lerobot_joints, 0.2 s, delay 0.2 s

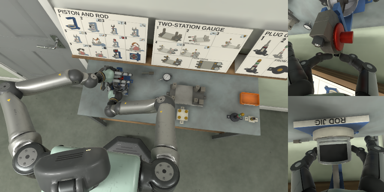R joints 64 4 -122 87 -5 -82 37, 561 60 56, 87 0 -50, 0 100 0, 77, tips 0 -52 145, 23 78 145, 0 43 145, -23 77 145. L joints 74 45 -92 114 -37 -35 26, 599 55 214, 59 -40 -70, 43 89 -15, 15, tips 0 17 129, 23 -102 129, 0 -15 131, -23 -100 131. Torso joints 851. Base. Camera 156 -157 1307, 27 3 -96, 12 -99 0
{"right_j1.pos": 63.9, "right_j2.pos": 4.4, "right_j3.pos": -121.6, "right_j4.pos": 87.2, "right_j5.pos": -5.1, "right_j6.pos": -81.9, "right_j7.pos": 36.6, "right_grip.pos": 61, "right_thumb_x.pos": 0.0, "right_thumb_y.pos": -52.0, "right_thumb_z.pos": 144.8, "right_index_x.pos": 23.0, "right_index_y.pos": 77.8, "right_index_z.pos": 145.3, "right_middle_x.pos": 0.0, "right_middle_y.pos": 42.8, "right_middle_z.pos": 145.0, "right_ring_x.pos": -23.0, "right_ring_y.pos": 77.3, "right_ring_z.pos": 145.2, "left_j1.pos": 74.4, "left_j2.pos": 44.6, "left_j3.pos": -91.6, "left_j4.pos": 114.1, "left_j5.pos": -36.9, "left_j6.pos": -34.8, "left_j7.pos": 25.6, "left_grip.pos": 12, "left_thumb_x.pos": 0.0, "left_thumb_y.pos": 17.1, "left_thumb_z.pos": 128.8, "left_index_x.pos": 23.0, "left_index_y.pos": -102.3, "left_index_z.pos": 129.2, "left_middle_x.pos": 0.0, "left_middle_y.pos": -15.3, "left_middle_z.pos": 130.9, "left_ring_x.pos": -23.0, "left_ring_y.pos": -100.3, "left_ring_z.pos": 131.3, "t1.pos": 850.9, "forward.pos": 0.0, "left.pos": 0.0, "turn_left.pos": 0.0}

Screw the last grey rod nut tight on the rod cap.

{"right_j1.pos": 63.9, "right_j2.pos": 4.4, "right_j3.pos": -121.7, "right_j4.pos": 87.2, "right_j5.pos": -5.1, "right_j6.pos": -81.9, "right_j7.pos": 36.6, "right_grip.pos": 49, "right_thumb_x.pos": 0.0, "right_thumb_y.pos": -37.0, "right_thumb_z.pos": 143.8, "right_index_x.pos": 23.0, "right_index_y.pos": 78.4, "right_index_z.pos": 145.0, "right_middle_x.pos": 0.0, "right_middle_y.pos": 22.7, "right_middle_z.pos": 141.5, "right_ring_x.pos": -23.0, "right_ring_y.pos": 78.0, "right_ring_z.pos": 145.3, "left_j1.pos": 74.5, "left_j2.pos": 44.6, "left_j3.pos": -91.5, "left_j4.pos": 114.0, "left_j5.pos": -37.0, "left_j6.pos": -34.8, "left_j7.pos": 25.6, "left_grip.pos": 0, "left_thumb_x.pos": 0.0, "left_thumb_y.pos": 13.6, "left_thumb_z.pos": 128.9, "left_index_x.pos": 23.0, "left_index_y.pos": -102.3, "left_index_z.pos": 129.1, "left_middle_x.pos": 0.0, "left_middle_y.pos": -10.2, "left_middle_z.pos": 130.9, "left_ring_x.pos": -23.0, "left_ring_y.pos": -102.3, "left_ring_z.pos": 129.3, "t1.pos": 850.9, "forward.pos": 0.0, "left.pos": 0.0, "turn_left.pos": 0.0}
